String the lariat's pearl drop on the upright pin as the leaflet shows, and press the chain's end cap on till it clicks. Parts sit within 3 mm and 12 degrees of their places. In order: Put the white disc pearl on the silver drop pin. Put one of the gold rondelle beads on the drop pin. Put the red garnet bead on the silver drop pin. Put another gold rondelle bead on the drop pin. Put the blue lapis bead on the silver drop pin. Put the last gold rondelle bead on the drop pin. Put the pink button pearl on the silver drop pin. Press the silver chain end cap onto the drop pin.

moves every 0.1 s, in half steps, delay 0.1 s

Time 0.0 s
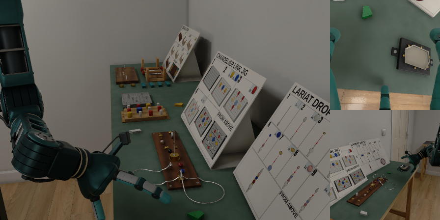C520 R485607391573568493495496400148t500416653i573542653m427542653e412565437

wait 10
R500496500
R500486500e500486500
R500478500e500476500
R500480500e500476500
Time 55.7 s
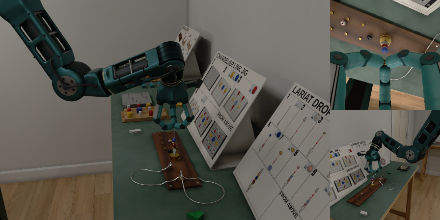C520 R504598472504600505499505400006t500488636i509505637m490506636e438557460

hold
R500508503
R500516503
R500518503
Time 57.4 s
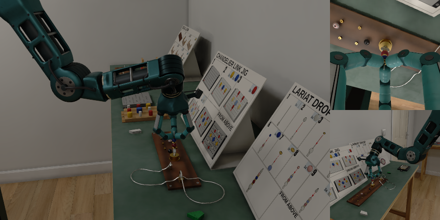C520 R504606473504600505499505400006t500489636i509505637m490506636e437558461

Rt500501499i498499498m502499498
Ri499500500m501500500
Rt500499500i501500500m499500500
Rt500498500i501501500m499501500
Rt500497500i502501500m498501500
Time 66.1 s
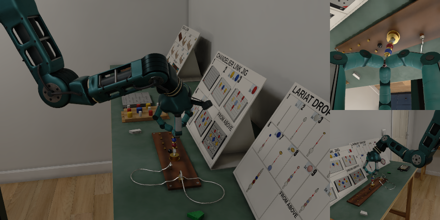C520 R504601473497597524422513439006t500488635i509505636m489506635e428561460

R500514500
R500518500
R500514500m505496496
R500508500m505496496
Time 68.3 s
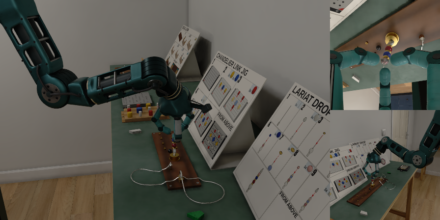C520 R504603473498597523420512441020t500481636i516509636m484509637e427562460

R493486472484528501500
R492506464482530501500
R492520460482528501500
R491532461483528503500
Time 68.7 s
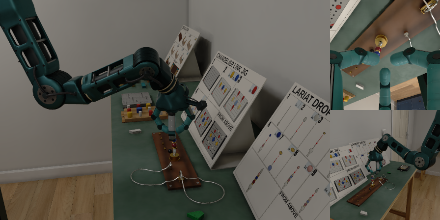C520 R502601466500599511409505458020t500481636i516509636m484509637e424563462

R492538464483528503500
R494546468486522502500
R493552472492514501500
R497548480
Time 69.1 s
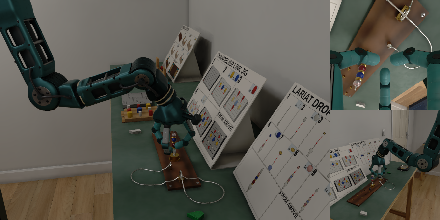C520 R501610459500600501403500475020t500481636i516509636m484509637e420564463

R498540489
R498524496
hold
hold
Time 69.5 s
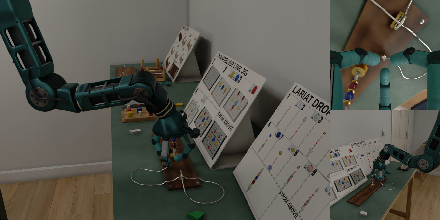C520 R501617456500600501403500476020t500481636i516509636m484509637e419564462

hold
R499512502498500499500
R499522502
R499522502
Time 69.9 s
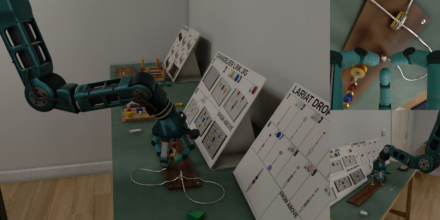C520 R500619457500600500403500476020t500481636i516509636m484509637e418565463

R502514501
hold
hold
hold
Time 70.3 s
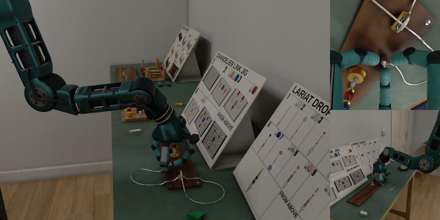C520 R500621457500600500403500476020t500481636i516509636m484509637e418565463

hold
Rt500503500i498499500m503499500
Rt500505500i496498500m504497500
Rt500505500
Rt500504500i496498500m505497500
Rt500504500i496498500m505497500
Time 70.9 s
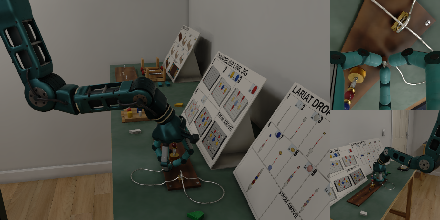C520 R500621457500600500403500476013t500486636i513508636m487507637e418565463

Rt500504500i496498500
Rt500502500i496498500
Ri499500500
Rt500503497i496498497m505497496
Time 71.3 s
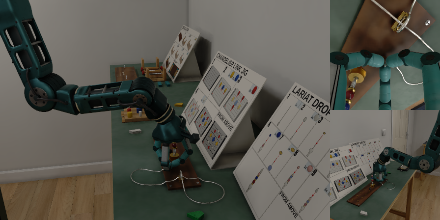C520 R500621457500600500403500476006t500489637i510506637m490506637e418565463

hold
R500500500t500504498i495497497m506497496
R500488500
R500470503
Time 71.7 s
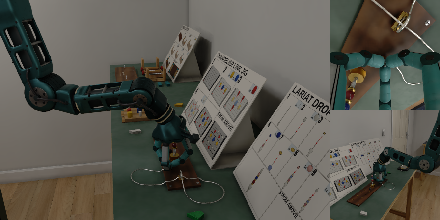C520 R500621457500600500403500476005t500489636i509505636m491505637e418565463

R501450508
R503436520
R507426535
R510422547
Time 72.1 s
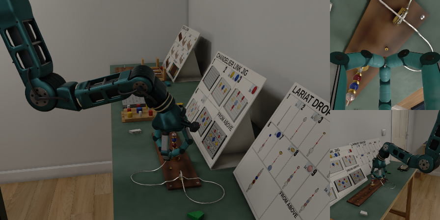C520 R501610460501600500403501476005t500489637i509505637m491505637e419564464

R510430550
R512444548
R509472539
R507494528
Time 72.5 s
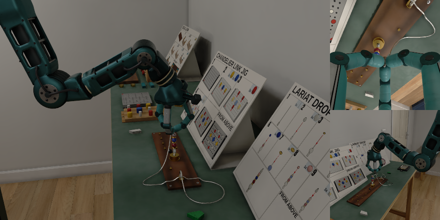C520 R503597469501600500403501476005t500489637i509505637m491505637e423563465

R502504514
hold
hold
hold
hold
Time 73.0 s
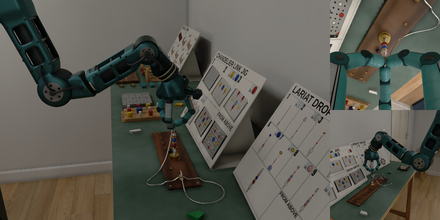C520 R503597472500600500403500476005t500489637i509505637m491505637e425563467

R500492500
R500486500
R500488500
hold
hold
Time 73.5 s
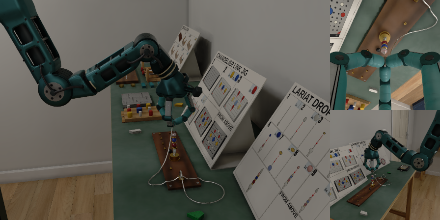C520 R503595472500600500403500476005t500489637i509505637m491505637e425563467

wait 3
R502502501
R500512503
R499520504
R499518502
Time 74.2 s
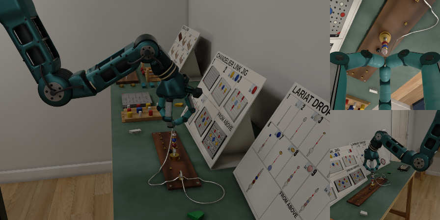C520 R503596473500600500403500476005t500489637i509505637m491505637e425563467

R500512500
R500512500
R500512500
R500508500
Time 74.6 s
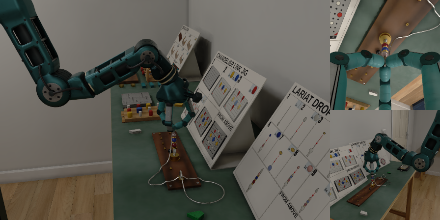C520 R504599473500600500403500476005t500489637i509505637m491505637e424563467

hold
hold
hold
R500504500
R500510500
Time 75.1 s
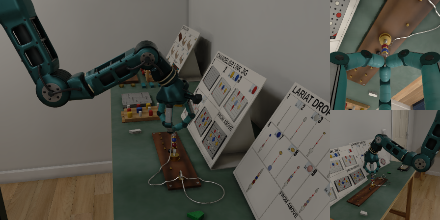C520 R504600473500600500403500476005t500489637i509505637m491505637e424563467

R500514500
R499518502
Rt500504497i495497496m507496495
Rt500505497i494496496
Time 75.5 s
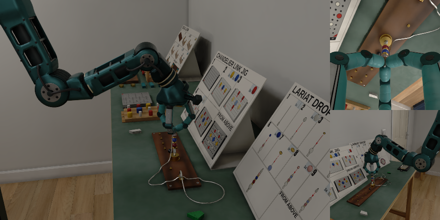C520 R504601473501600500403501476005t500489636i509505636m491505637e423563467

R498508499i493496496m508495495
R498500499t500506497m509495495
R498496499t500507496i492495495m510495494
R500492500
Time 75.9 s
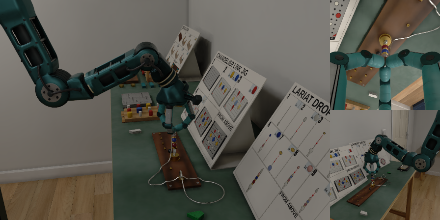C520 R503601473500600500403500476004t500489637i509505636m491505637e423563467

Rt500506496m509495493
hold
hold
hold
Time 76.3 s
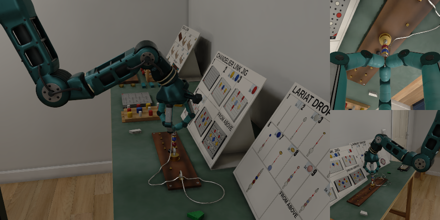C520 R504600473500600500403500476004t500490637i509505636m491505637e424563467

hold
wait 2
R500504500
R500506500
hold
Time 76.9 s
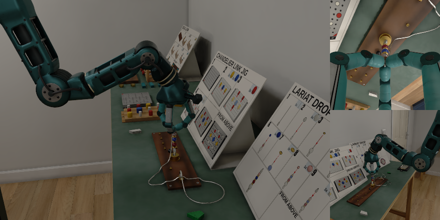C520 R504600473500600500403500476004t500490637i509505636m491505637e424563467

R500502500
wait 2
Rt500503498i496498498m505497497
Rt500500501i499500500m501500500
Rt500499500i501500500m499500500
Rt500498500i502501500m498501500
Rt500497500i502501500m498501500
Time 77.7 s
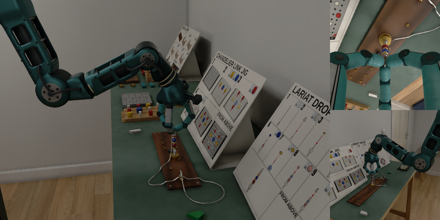C520 R504600473500600500403500476006t500489637i510506637m490506638e423563467

Rt500497500i503502500m497502500
Rt500493500i506504500m493504500
Rt500495499i505503500m495503499
Ri503502500
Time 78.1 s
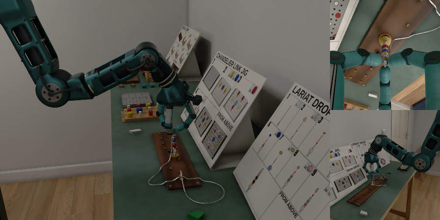C520 R504601473500600500403500476019t500482637i515509636m485509637e423563467

hold
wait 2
R499480502t500497500i502501500m498501500
R497460500500498497500t500492500i507504500m493504500
R493454500498492489500t500486502i512507500m488507500
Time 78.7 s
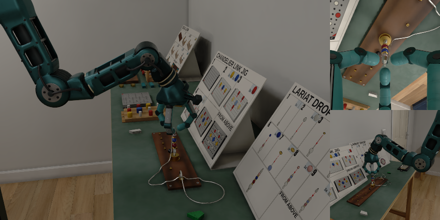C520 R503599473500600500403500476022t500481636i516509636m484509637e424563467

R490462500495486479500i511506501m489506501
R487470500495482474500
R486474499494482471500t500498500
R486476499494482471500
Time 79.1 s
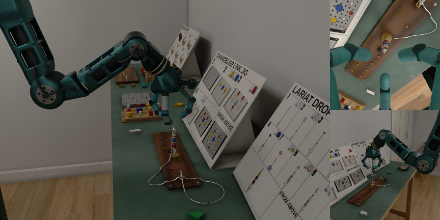C520 R502591473514599498406512467048t500467638i528516637m472516637e418565467

R486480499494480471500
R484482498493480470500
R481484499494480468500
R478486499495480469500
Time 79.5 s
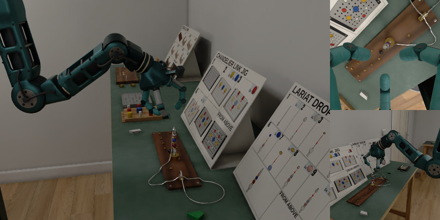C520 R500586473535593497417530454050t500467638i529517637m471517638e405567466

R477488498495480469500
R477492498493482470500
R476494499493482470500
R474496498494480471500
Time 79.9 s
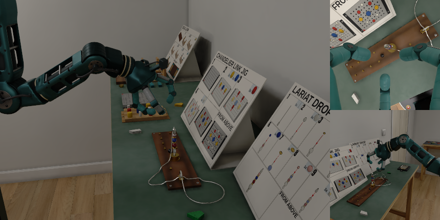C520 R495583472556583500433545441050t500467638i529517637m471517638e390567466

R475496497494482471500
R485498497497488480500
R494500498
hold
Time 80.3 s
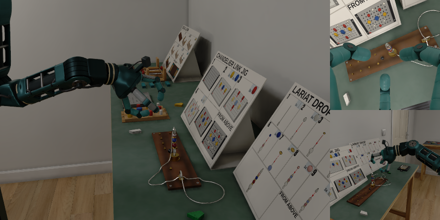C520 R491582472570571505450554432050t500467638i529517637m471517638e378565469

hold
R502500501
hold
hold
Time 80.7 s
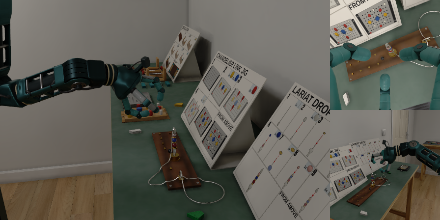C520 R491582472570571505450554432050t500467638i529517637m471517638e378565470

hold
hold
hold
hold
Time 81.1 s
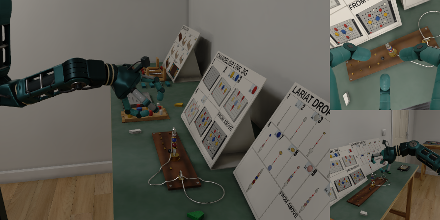C520 R491582472570571505450554432050t500467638i529517637m471517638e378565470

hold
hold
hold
hold
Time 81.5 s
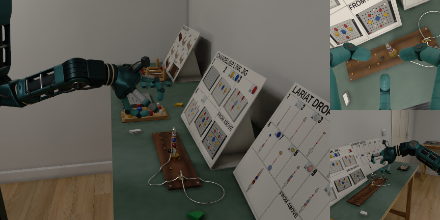C520 R491582472570571505450554432050t500467638i529517637m471517638e378565470

done
